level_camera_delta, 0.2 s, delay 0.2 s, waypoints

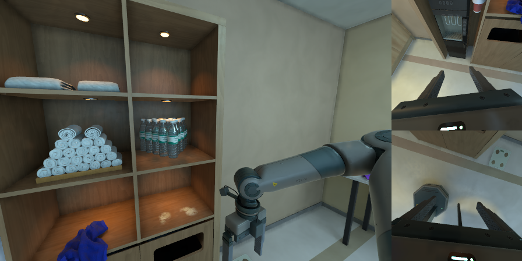R 150 467 390, 0 100 0, 85 0 53, 128. L -615 594 47, -42 79 44, 72 0 69, 79. Base. Head -32 8. Camera 1541, 0 15 99, 100 0 0

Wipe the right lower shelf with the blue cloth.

R499500500500500501500 L500500500499500500500 B580402480
